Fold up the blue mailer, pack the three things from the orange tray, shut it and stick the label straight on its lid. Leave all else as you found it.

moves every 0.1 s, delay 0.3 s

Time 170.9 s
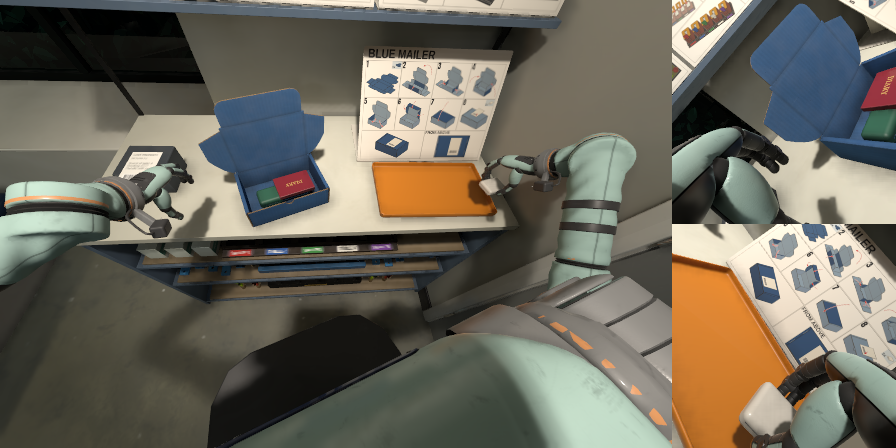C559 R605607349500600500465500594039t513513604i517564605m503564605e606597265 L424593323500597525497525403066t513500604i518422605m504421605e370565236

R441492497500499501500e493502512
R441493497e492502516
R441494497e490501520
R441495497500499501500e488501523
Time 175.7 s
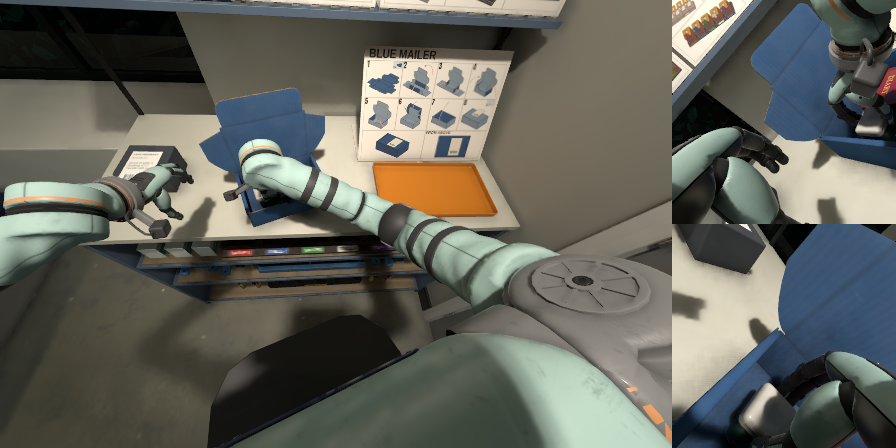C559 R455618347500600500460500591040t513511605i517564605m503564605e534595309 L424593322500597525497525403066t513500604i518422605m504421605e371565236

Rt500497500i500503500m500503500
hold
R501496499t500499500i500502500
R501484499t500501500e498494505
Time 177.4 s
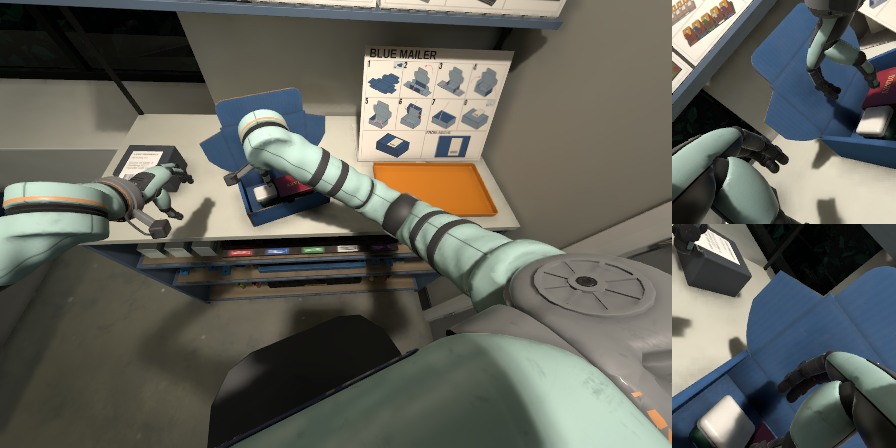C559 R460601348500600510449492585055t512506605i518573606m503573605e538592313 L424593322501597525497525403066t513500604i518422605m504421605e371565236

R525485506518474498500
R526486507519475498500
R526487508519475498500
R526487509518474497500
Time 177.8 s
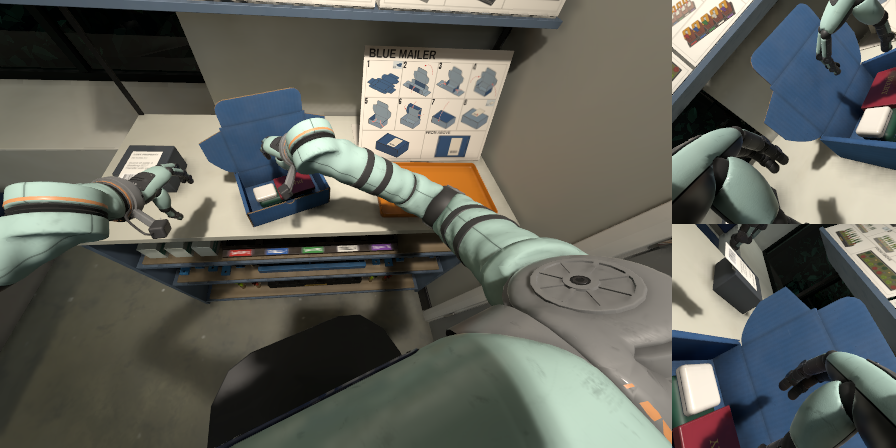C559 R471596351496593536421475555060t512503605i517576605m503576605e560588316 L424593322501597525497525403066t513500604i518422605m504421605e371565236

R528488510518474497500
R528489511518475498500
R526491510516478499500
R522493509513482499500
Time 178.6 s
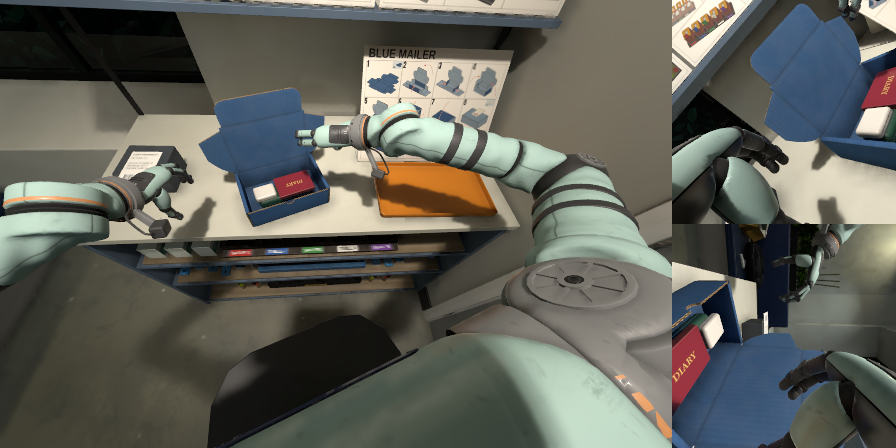C559 R491586359463566566407474474060t512503605i517576605m503576605e597561312 L424593322500597525497525403066t513500604i518422605m504421605e370565236

R500498499
hold
B500504497
B499516489
B498531479
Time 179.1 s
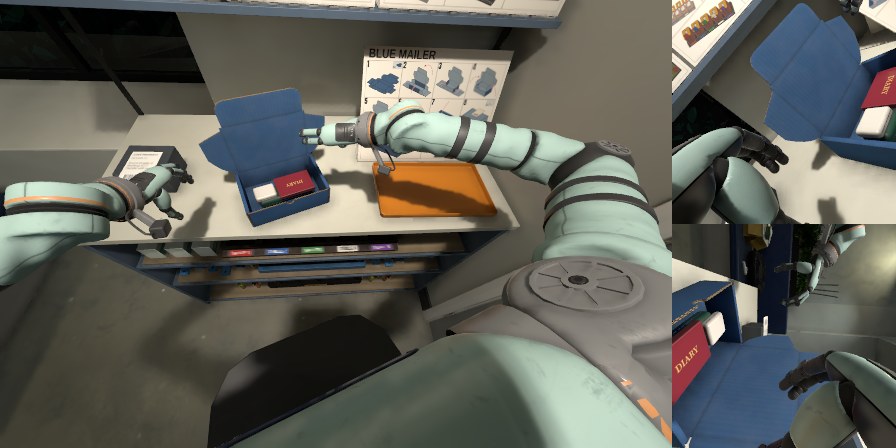C559 R493586360461565566408473472060t512503605i517576605m503576605e598557312 L424593322500597525497525403066t513500604i518422605m504421605e370565236

R494497496501500499500 B497544470
B497551465
B497551465
B497544469
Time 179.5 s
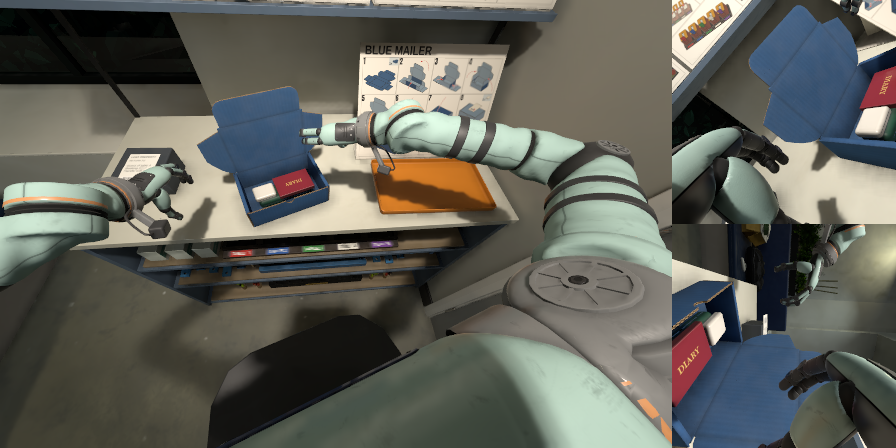C560 R492586360461565565408473472060t512503605i517576605m503576605e595557311 L423593322500597525497525403066t513500604i518422605m504421605e367564234

B498532477
B499517488
hold
hold
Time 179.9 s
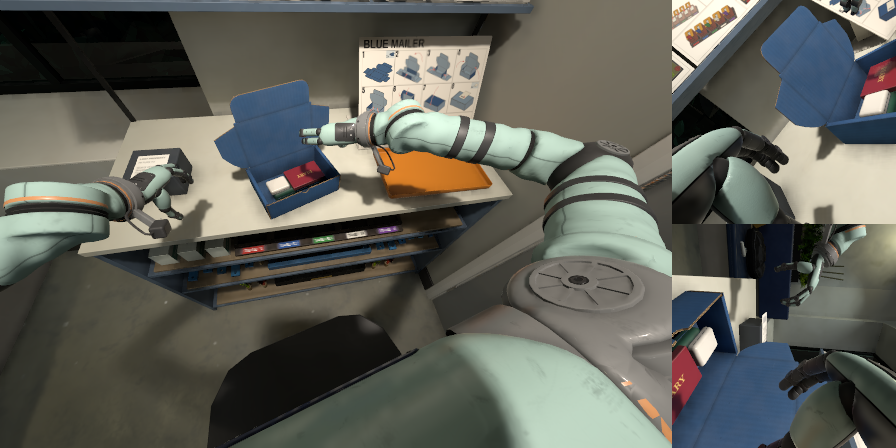C559 R493586361462565566408475471060t512503605i517576605m503576605e600557313 L424594323501597526497526403066t513500604i518422605m504421605e372565237

hold
hold
hold
hold
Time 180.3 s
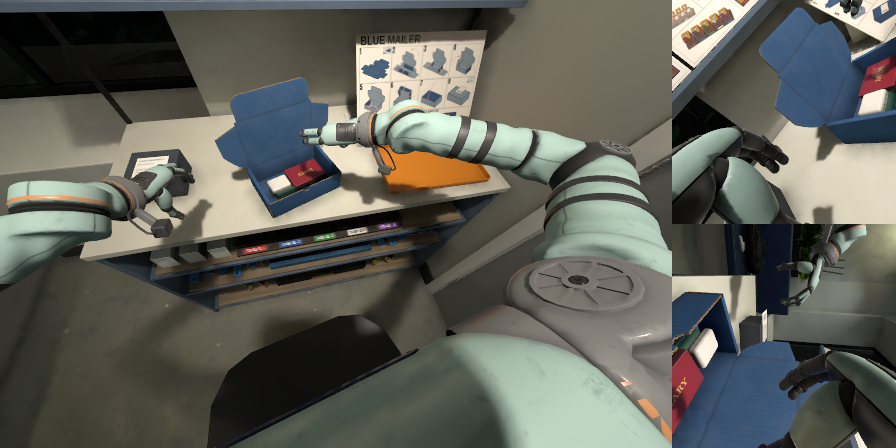C560 R493586360461565566408474472060t512503605i517576605m503576605e598557312 L424593322500597525497525403066t513500604i518422605m504421605e370565236

hold
hold
R502501502502496500500 L513493505504496501500t500502500i500497500m500498500
R504503507504493499500 L524487510509492503500
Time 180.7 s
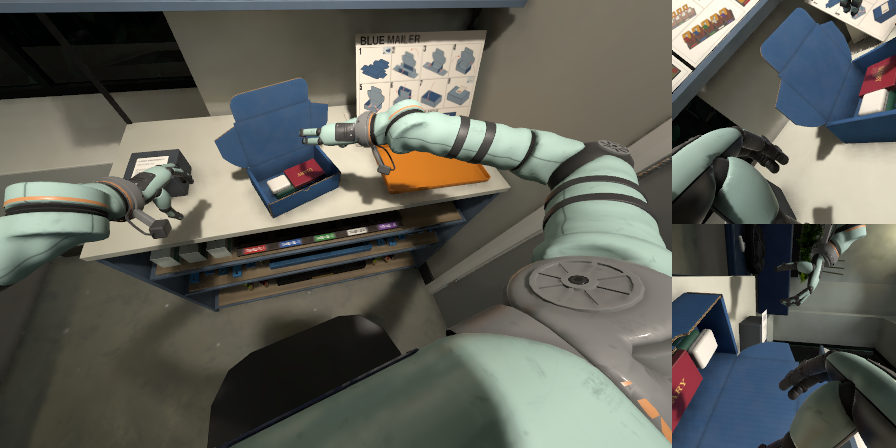C559 R493586360461565566408474471060t512503605i517576605m503576605e599557312 L424593322500597525497526403066t513500604i518422605m504421605e371565236

R507504513506492499500e498491503 L532481515513489504500i500498500
R508504515508491499500e498515499 L537476519515488505500
R508505515509490499500e496532496 L539471523517487505500
R508505515509488499500e493536496 L538468525517486505500
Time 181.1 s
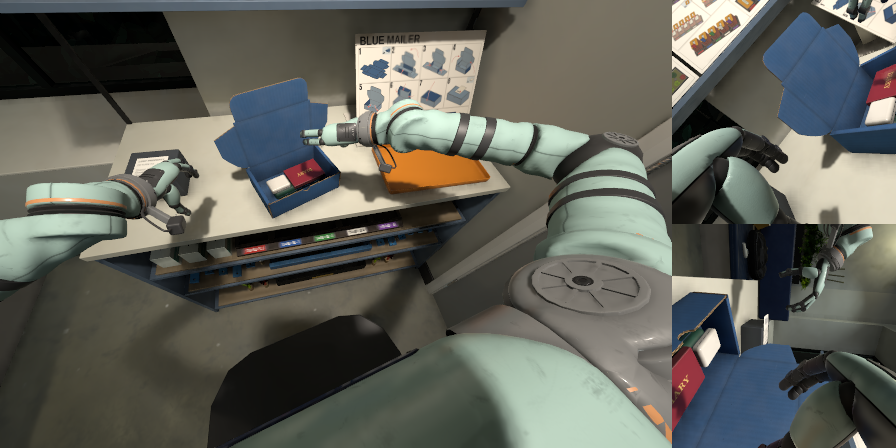C559 R493587362458563565409475466060t512503605i517576605m503576605e598553313 L429591325497595531502531405069t513501604i518420606m504420605e374568242

R508505516509488499500e489532498 L536467528517486505500
R508506516509488499500e487526501 L532469532516487505500
R507506517509488499500e485520503 L528473537516488505500
R507506517509488499500 L525480542516488505500
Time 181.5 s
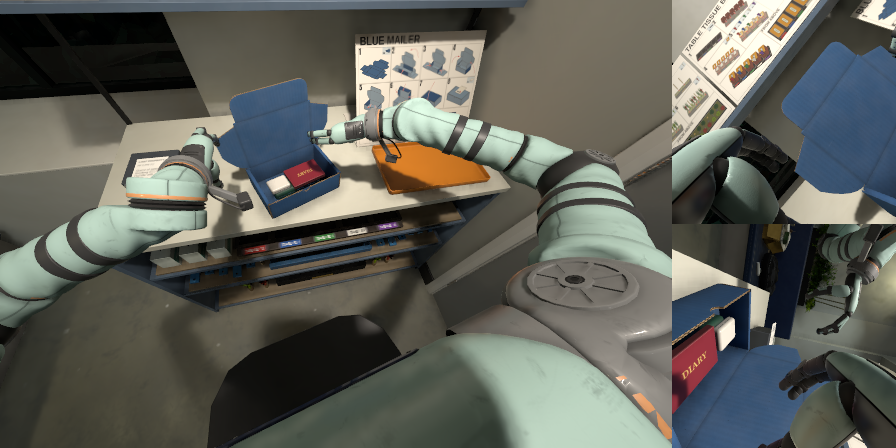C559 R496590369449556565416482449060t512503605i517576605m503576605e597563311 L444579335483584551517553417070t513502604i518419606m504419605e391576262

R507505516509489499500 L520488546514489504500
R506505514509490499500 L515496547512491503500
R504503511507492499500 L510501539510494503500
R503501507504494499500 L505503529507496502500e524485510
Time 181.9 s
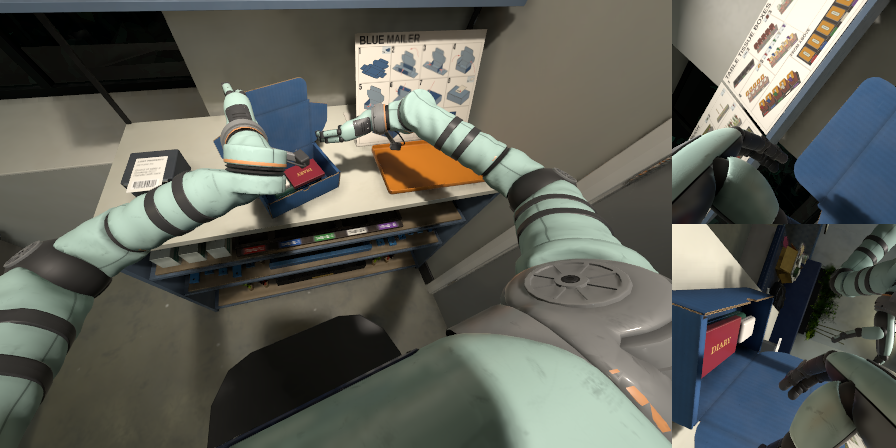C560 R499592377437548561427491432060t512503605i517576605m503576605e591572312 L457568352466569564528572436070t513502604i518419606m504419605e413573277

R501499503502497499500 L501501515504498501500
L499499504
L499499499
hold
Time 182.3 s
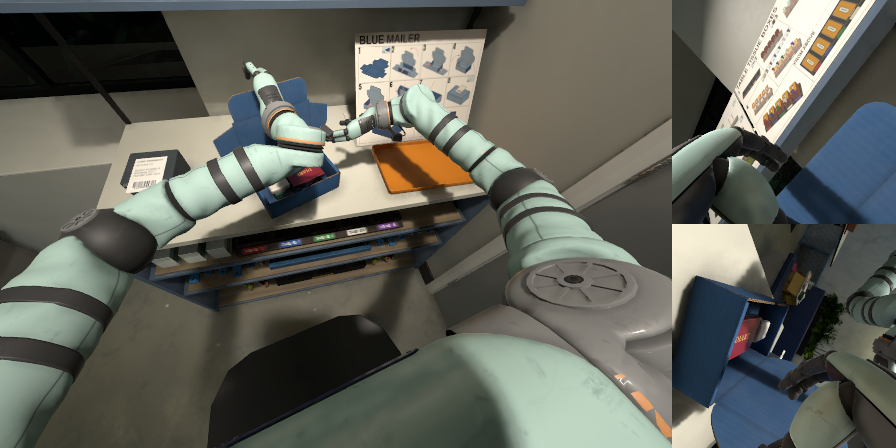C560 R502595382430542557437499423060t512503605i517576605m503576605e585574314 L462568370456558568531581451070t513502604i518419606m504419605e428567284

R500499499
hold
hold
Re494511498
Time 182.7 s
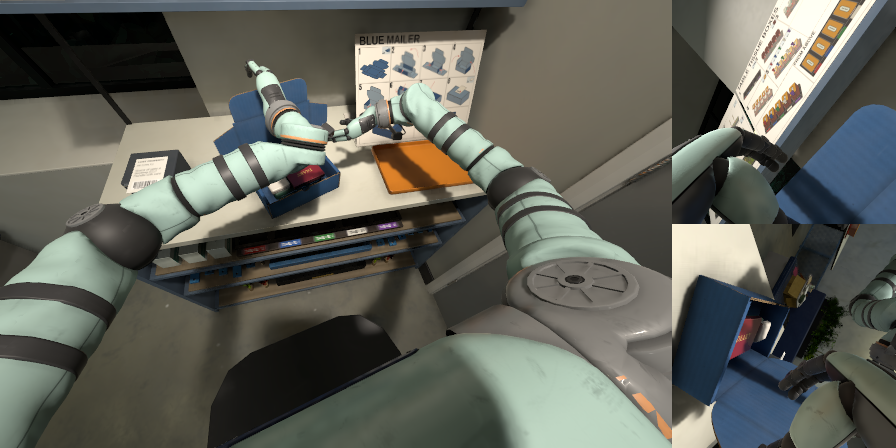C559 R502595383430542557437500422060t512503605i517576605m503576605e584574315 L462568372455557569531582452070t513502604i518419606m504419605e429566284

Re489519496
Re487519496
hold
hold
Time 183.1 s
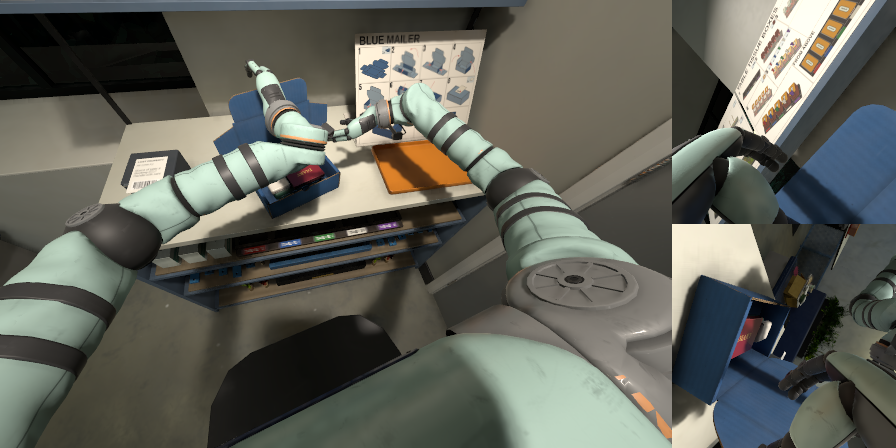C560 R502595383430542557437500422060t512503605i517576605m503576605e583576314 L462568372455557569531582452070t513502604i518419606m504419605e429566284

hold
L499505500
L498512502
L498515502500499500500
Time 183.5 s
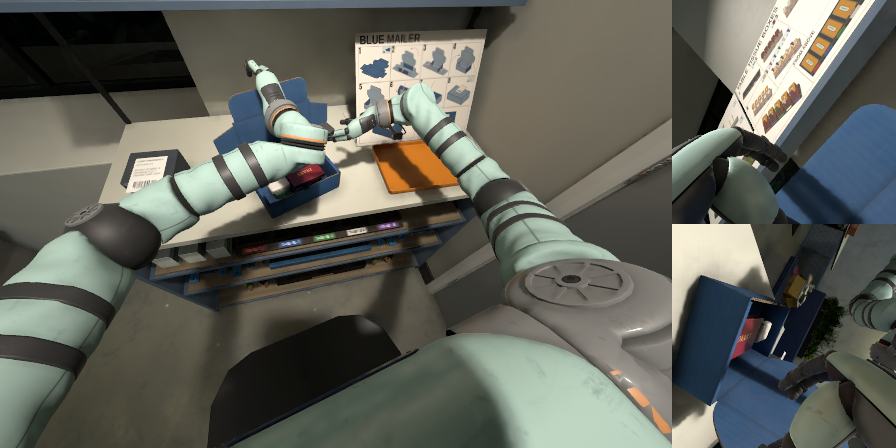C560 R502595382430543557437500422060t512503605i517576605m503576605e581581313 L462568372455557569531582452070t513502604i518419606m504419605e429566284

L499514501
L502510496
L504505491
L504503491501500500500
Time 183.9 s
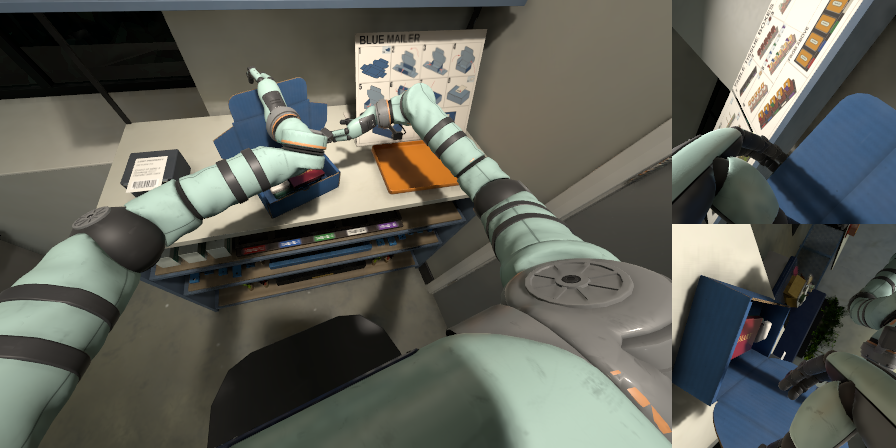C560 R502595383430543557437500422060t512503605i517576605m503576605e581581313 L462573373455557568531582452070t513502604i518419606m504419605e430568284

L503502493502500501500e502501499
L503502493i500504500e501501500
L503503493502500501500
L504504493505500504500i499505501
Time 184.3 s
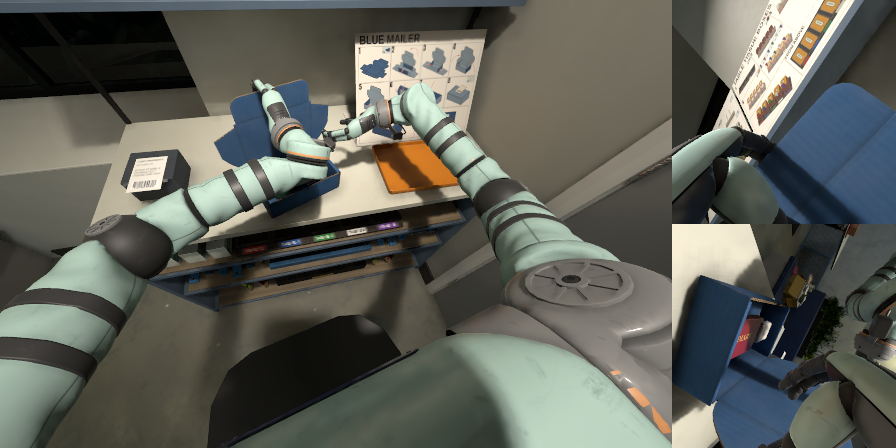C560 R502595383430542557437500422060t512503605i517576605m503576605e581581313 L463576371455557569531582453071t513502604i518416605m504419605e431571283

L504505492508500506500i499506501
L504509490511500508500i499507502
L505514490514500509500i500509502
L504518492514500509500
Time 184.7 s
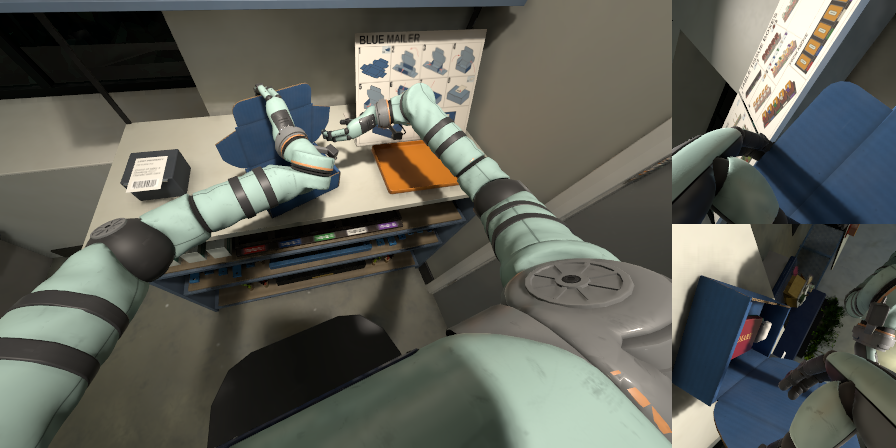C560 R502595383430542557437500422060t512503605i517576605m503576605e581581314 L465577368453552572528586457072t513502604i518416604m504419605e431572282

L504519493512500509500i500511502
L503521493505500505500i500513503
L503521494498500499500i500516504e505508496
L503517494494500496500i501513503
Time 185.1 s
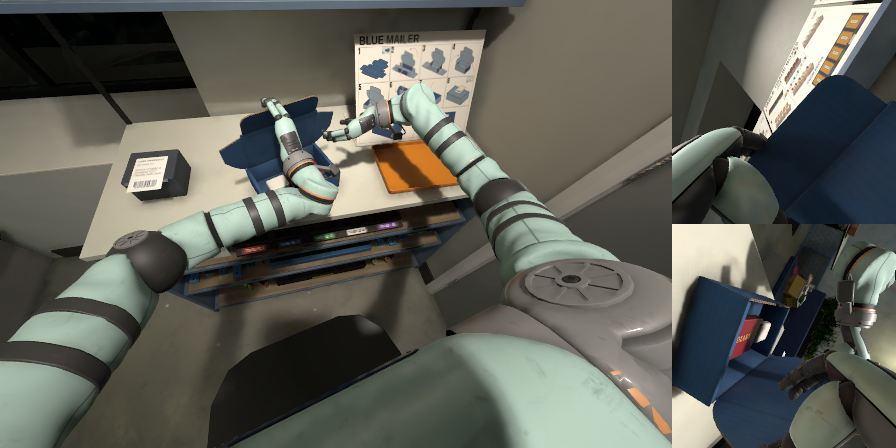C559 R502594383430542557437500422060t512503605i517576605m503576605e580581314 L467580365448530580517595475073t513502604i517414603m504419605e434578281

L503513493492500495500
L501514495492500496500
L499516499494499497500m500503501
L497515503495499497500
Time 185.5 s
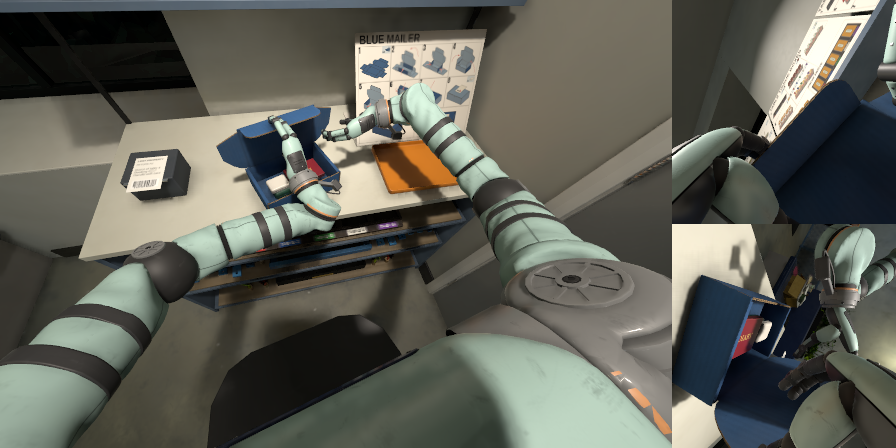C560 R502595383430543557437500422060t512503605i517576605m503576605e580581314 L470588361448528580516596477071t513502604i517419605m504418605e436582278

L496511503495500497500i500512501m500504500
L502501494m500505500
L509492483
L512489479499500499500m500501500
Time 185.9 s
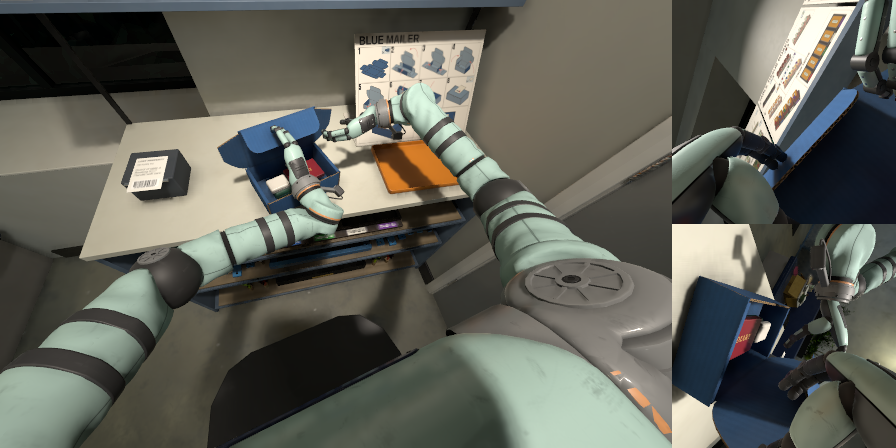C559 R502594383430542557437500422060t512503605i517576605m503576605e580581314 L470594361449537577520593469072t513502604i518419606m504416605e437584277

L512489480i500503500m500499500e502503498
R500498498 L507493488i500501500
Li500494499
Li500492499m500499500
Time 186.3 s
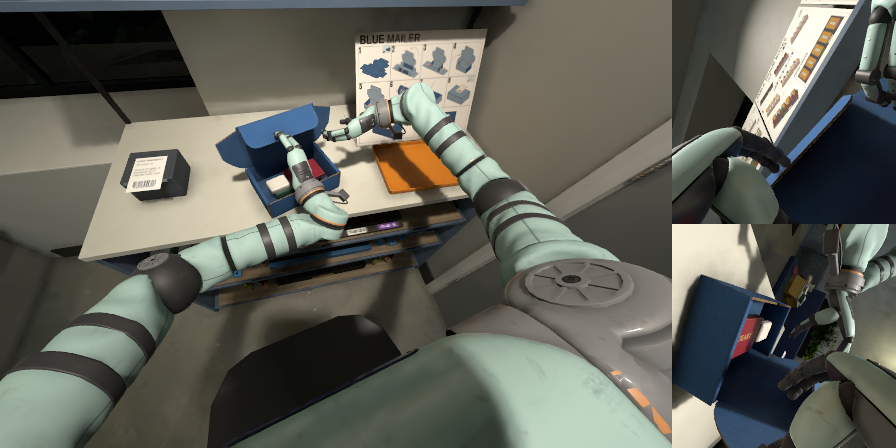C560 R502595383430543557437500422060t512503605i517576605m503576605e581581313 L473593355450540576522591466066t513502604i518426606m504421605e436586275

Li500493499
hold
Li500498500
L499499498500501501500t500496500i500502500m500502500
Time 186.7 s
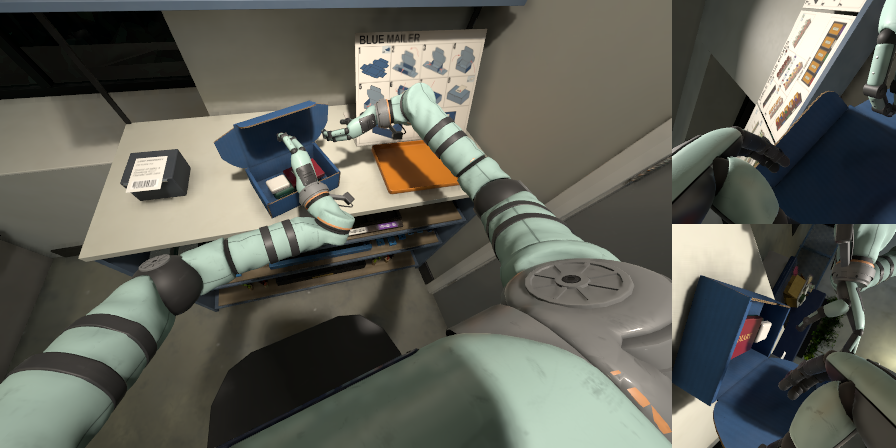C560 R502595383430543557437500422060t512503605i517576605m503576605e581581313 L475591352450541576522591466068t513502604i518424606m504420605e437587275

L494500496497505507500m500501500
L487501494493509514500t500487501i499508501m500504500
L482502493491513519500t500498500i500503500m500504500
L480502493490515521500t500492500i500505500m500503500e453467506
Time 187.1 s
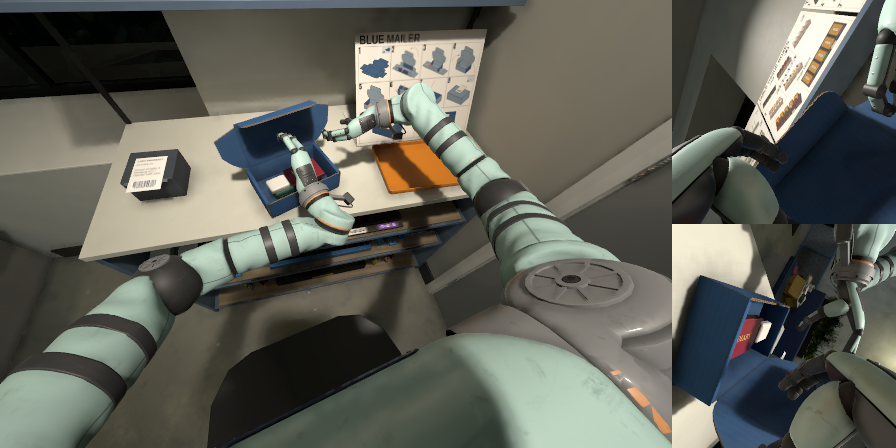C560 R502594382430542557437500422060t512503605i517576605m503576605e581581313 L475591352450540577521591466069t513501604i518420605m504420605e436587275

L480501493489516522500t500504500i500499500e455458506
R501498499 L480500493489516523500i500498500e460453505
L480500494488516524500e465449503
L480499495488516523500e472445501
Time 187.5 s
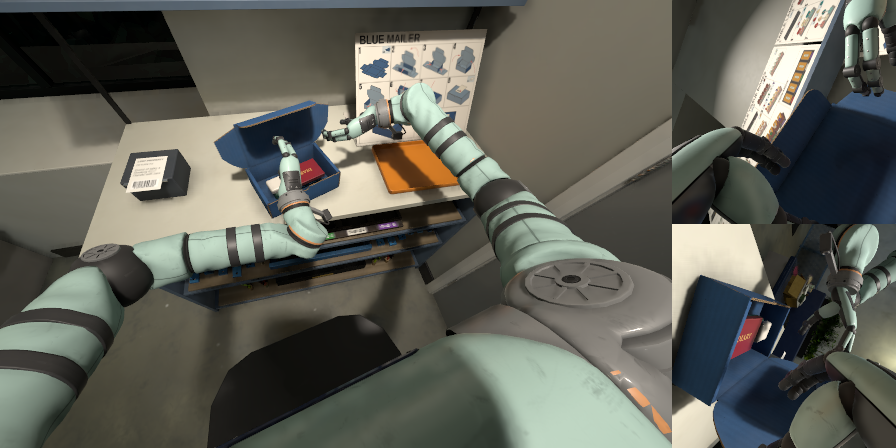C560 R502595383430542557437500422060t512503605i517576605m503576605e581581313 L469593350454537581490588454056t513494605i518426606m504424605e419578277

R500498498 L479498495489515523500e479442499
L479498495489515523500e485442497
L479498495488516523500e490443495
R500499499 L480499495488516523500e495445493
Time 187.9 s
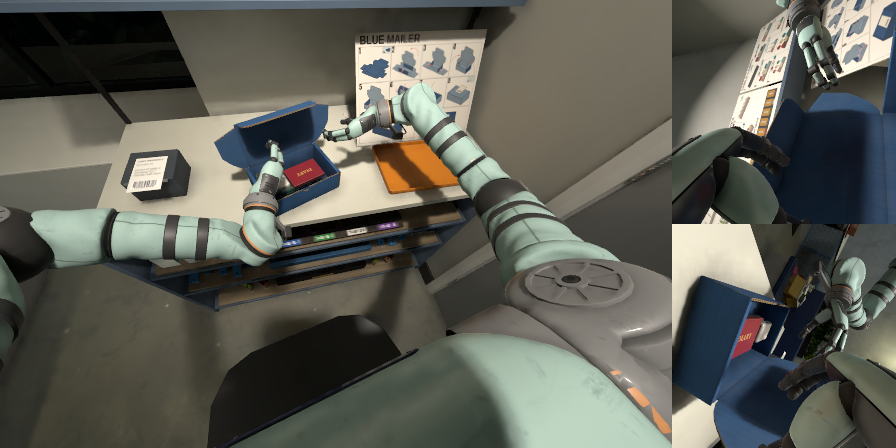C560 R502595383430542557437500422060t512503605i517576605m503576605e581581313 L461593348462535585448568448060t513497605i518424606m504424605e403556278

L480499496488515523500
R500498499 L480499495488515522500e496460488
L482500494489514520500e491474486
L485500495491511516500e490484487
